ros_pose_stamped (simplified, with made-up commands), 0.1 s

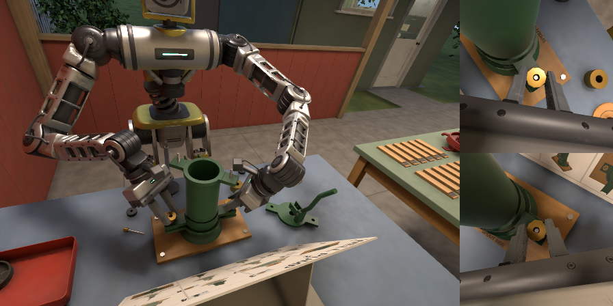R 460 -91 87, 42 39 -82, 68 -73 0, 27. L 464 75 87, -41 -40 -82, -70 71 0, 27. Base. Camera 846 -137 570, -73 36 -58, 37 92 11
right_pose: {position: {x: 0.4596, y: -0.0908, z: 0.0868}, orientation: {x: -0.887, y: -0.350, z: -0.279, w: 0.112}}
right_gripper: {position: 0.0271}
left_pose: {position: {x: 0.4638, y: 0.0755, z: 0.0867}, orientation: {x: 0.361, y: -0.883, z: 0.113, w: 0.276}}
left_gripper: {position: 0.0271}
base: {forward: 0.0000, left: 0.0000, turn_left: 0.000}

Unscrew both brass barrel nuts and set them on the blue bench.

right_pose: {position: {x: 0.4602, y: -0.0917, z: 0.0858}, orientation: {x: -0.781, y: -0.547, z: -0.246, w: 0.174}}
right_gripper: {position: 0.0000}
left_pose: {position: {x: 0.4637, y: 0.0755, z: 0.0857}, orientation: {x: 0.561, y: -0.772, z: 0.175, w: 0.241}}
left_gripper: {position: 0.0001}
